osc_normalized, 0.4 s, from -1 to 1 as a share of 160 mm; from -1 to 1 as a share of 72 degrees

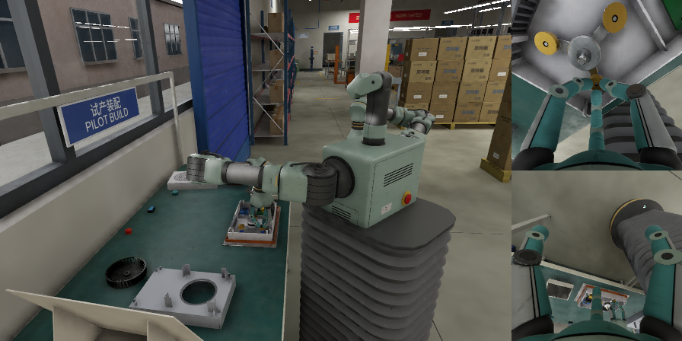R 324 -344 1044, 1 0 -100, -63 78 0, 142, tips 0 -82 147, 71 41 146, -71 41 146. L 391 146 872, 0 0 -100, 49 -87 0, 11, tips 0 14 147, 12 -9 147, -10 -7 146. Base. Camera -508 827 1545, 75 -55 -36, -60 -80 -3

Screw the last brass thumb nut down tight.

[0.000, 0.000, 0.000, 0.000, 0.000, 0.000, -1.00, 0.000, 0.000, 0.000, 0.000, 0.000, 0.000, 0.000, 0.000, 0.000, -0.001, -0.001, 0.000, -0.004, 0.001, -0.661, 0.81, 0.000, 0.000, 0.000, 0.000, 0.005, -0.007, -0.006, -0.003, 0.001, 0.000, 0.000, 0.000]
